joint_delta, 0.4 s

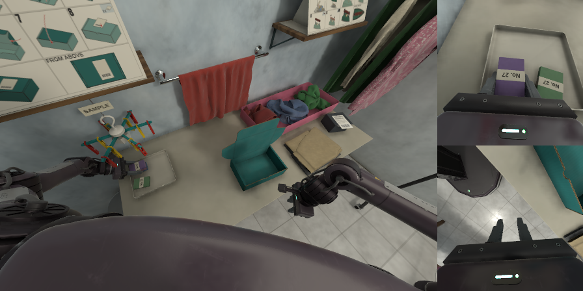R joints 37 68 -65 123 -78 -28 49, 313 -256 127, 0 1 -100, 100 -3 0, 30. L joints 24 65 -69 43 -22 57 28, 404 517 21, 44 -60 -67, -80 -61 1, 52. Torso joints 801. Base. Head 10 55. Camera 125 14 762, 56 10 -82, 17 -99 0

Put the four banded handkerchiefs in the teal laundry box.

R500501500501501500500500 L465559529594499480498494 B500500500 E500500
